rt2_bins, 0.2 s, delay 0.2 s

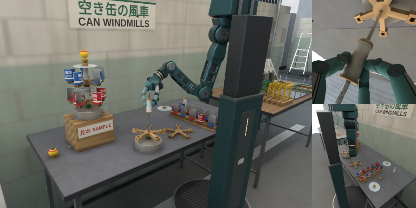R 126 415 255, -49 43 -75, -62 -78 -5, 16, tips 0 -34 158, 7 4 151, -6 3 150. Base. Camera -852 1035 643, 79 -52 -32, -54 -84 2

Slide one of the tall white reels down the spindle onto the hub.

0 128 128 102 128 128 128 252 128 128 128 128 128 128 128 128 128 128 128 128
